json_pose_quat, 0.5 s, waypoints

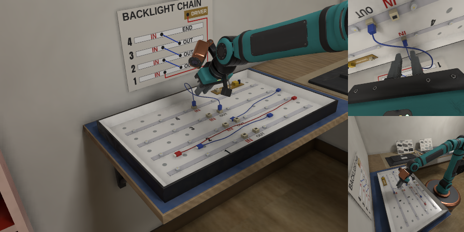R 744 -333 105, 61 -22 -77, 43 90 8, 21. Camera 276 534 554, 49 -72 -48, -84 -53 -7
{"arm": {"position": [0.744, -0.333, 0.105], "rotation": [0.340, 0.222, 0.913, -0.036], "gripper": 0.021}}

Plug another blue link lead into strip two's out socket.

{"arm": {"position": [0.702, -0.337, 0.157], "rotation": [0.298, 0.396, 0.846, 0.197]}}
